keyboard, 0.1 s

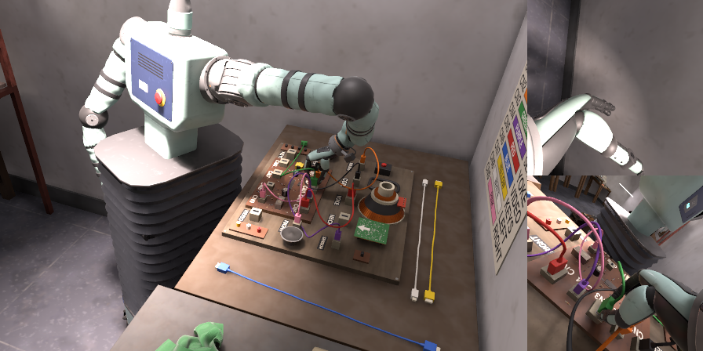R 182 743 1079, -4 100 -8, -94 -1 33, 10, tips 13 23 105, 13 53 105, 5 37 54. L -396 967 1446, 70 -35 62, 20 -74 -64, 81, tips 13 10 103, 18 -89 104, 3 -90 105. Base. Camera 1613, 2 56 82, 100 -4 0

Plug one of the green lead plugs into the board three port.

R> f2 x10 thumb 0 1 0
